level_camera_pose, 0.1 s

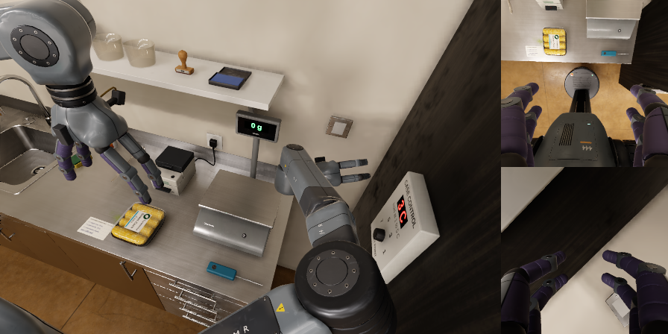R 386 569 600, 91 17 37, -37 73 58, 61, tips 22 -40 176, 22 40 176, -22 40 176, -22 -40 176. L -257 383 352, 0 100 0, 95 0 -30, 151, tips 22 88 176, 22 -88 176, -22 -88 176, -22 88 176. Camera 938, 4 69 72, 100 -6 0
R597642400591517537463573558061t500500500i500500500m500500500r500500500 L436596338500600500595500470151t500500500i500500500m500500500r500500500

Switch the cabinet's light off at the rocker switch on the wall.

R601638411584520551451569553061
